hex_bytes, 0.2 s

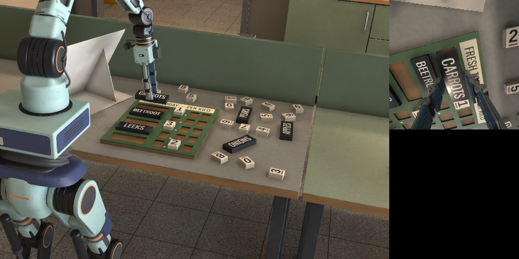R -115 768 1831, 15 99 -2, 25 -2 97, 43. Base. Camera 850, 3 45 89, 100 -6 0

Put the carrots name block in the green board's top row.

8047D688E801804823C26800800800
